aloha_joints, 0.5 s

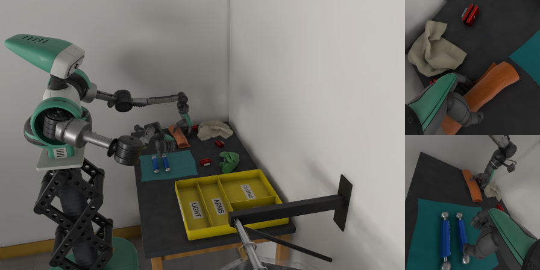R joints 75 29 -96 101 56 -45 28, 434 62 81, -1 0 -100, 57 82 0, 45, tips 15 17 124, 21 77 125, 4 77 125, -12 77 121, -27 80 109. L joints 55 21 -19 38 28 -88 -6, 553 342 32, -59 1 -81, -81 2 59, 55, tips 15 -10 124, 21 -80 125, 4 -80 125, -12 -83 122, -28 -82 110. Torso joints 345. Base. Camera 329 -1633 1069, 16 87 -47, 98 -19 -3
[0.960, 0.362, -0.335, 0.672, 0.489, -1.536, -0.106, 0.57, 0.015, -0.010, 0.124, 0.021, -0.080, 0.125, 0.004, -0.080, 0.125, -0.012, -0.083, 0.122, -0.028, -0.082, 0.110, 1.303, 0.503, -1.668, 1.769, 0.972, -0.792, 0.489, 0.47, 0.015, 0.017, 0.124, 0.021, 0.077, 0.125, 0.004, 0.077, 0.125, -0.012, 0.077, 0.121, -0.027, 0.080, 0.109, 0.345, 0.000, 0.000, 0.000]

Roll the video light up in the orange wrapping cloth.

[0.769, 0.439, -0.271, 1.018, 0.515, -1.514, -0.028, 0.69, 0.015, -0.009, 0.124, 0.021, -0.089, 0.126, 0.004, -0.086, 0.125, -0.012, -0.085, 0.122, -0.028, -0.088, 0.109, 1.303, 0.504, -1.668, 1.771, 0.970, -0.792, 0.491, 0.47, 0.015, 0.017, 0.124, 0.021, 0.077, 0.125, 0.004, 0.077, 0.125, -0.012, 0.077, 0.121, -0.027, 0.080, 0.109, 0.345, 0.000, 0.000, 0.000]
